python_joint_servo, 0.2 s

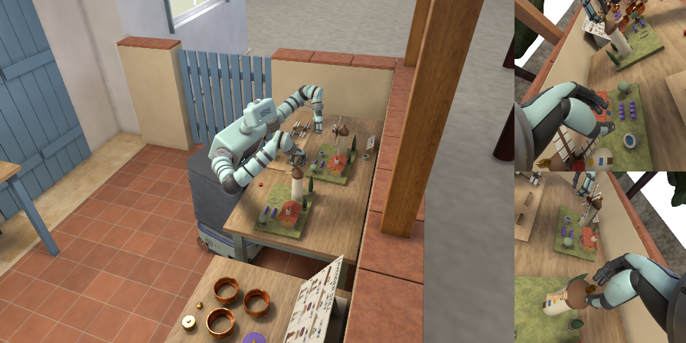R joints 115 70 -42 97 142 -105 32, 559 -136 229, 0 0 -100, 46 89 0, 25, tips 13 19 105, 20 57 105, 5 57 105. L joints 119 103 -55 122 145 -89 36, 473 228 202, 0 0 -100, -70 71 0, 23, tips 13 -21 104, 20 -57 106, 5 -57 105. Torso joints 50. Base. Camera 1211 -1339 1231, -47 64 -60, 82 57 -4
right.servo_j([2.001, 1.221, -0.742, 1.689, 2.481, -1.835, 0.567])
right.gripper.move(0.025)
right.move_thumb(0.013, 0.019, 0.105)
right.move_index(0.020, 0.057, 0.105)
right.move_middle(0.005, 0.057, 0.105)
left.servo_j([2.085, 1.804, -0.953, 2.128, 2.526, -1.546, 0.626])
left.gripper.move(0.023)
left.move_thumb(0.013, -0.021, 0.104)
left.move_index(0.020, -0.057, 0.106)
left.move_middle(0.005, -0.057, 0.105)
torso.move(0.050)
base.move(0.000, 0.000, 0.000)

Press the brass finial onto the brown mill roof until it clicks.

right.servo_j([1.974, 1.228, -0.735, 1.713, 2.462, -1.812, 0.559])
right.gripper.move(0.018)
right.move_thumb(0.013, 0.023, 0.104)
right.move_index(0.020, 0.055, 0.105)
right.move_middle(0.005, 0.055, 0.105)
left.gripper.move(0.024)
left.move_index(0.020, -0.058, 0.106)
left.move_middle(0.006, -0.057, 0.106)
